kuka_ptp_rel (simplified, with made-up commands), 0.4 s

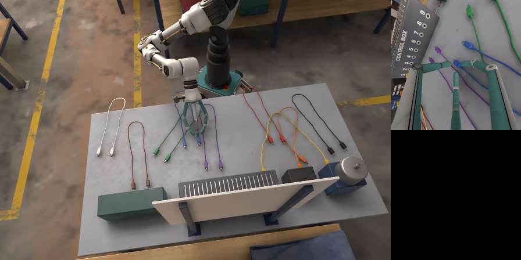R joints -48 21 83 134 -129 74 24, 209 -667 41, 42 -57 -71, -41 57 -71, 28, tips 0 -21 199, 18 11 199, -17 10 199. Torso joints 235. Base. Camera 506 -1121 1039, -27 40 -87, 88 47 -6

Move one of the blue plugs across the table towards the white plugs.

PTP_REL {A1 1.88, A2 0.74, A3 -4.40, A4 -3.37, A5 -3.47, A6 -2.82, A7 -0.76}
GRIP(18.7)
SET_thumb({thumb_x 0.0, thumb_y 3.3, thumb_z -0.2})
SET_index({index_x -3.9, index_y -2.8, index_z 0.0})
SET_middle({middle_x 4.7, middle_y -3.6, middle_z 0.0})
